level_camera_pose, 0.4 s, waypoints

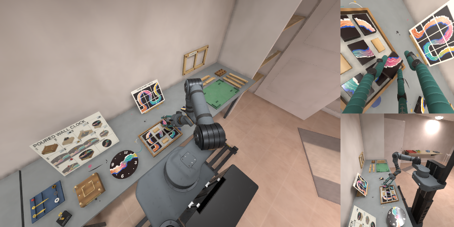R -46 851 592, -61 67 43, -54 -74 39, 60. Base. Head -41 52. Camera 951, 0 78 62, 100 0 0
R489713398439567543446426539060 B500500500 E500500

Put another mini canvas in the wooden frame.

R480713396427567513435425513057 E501500
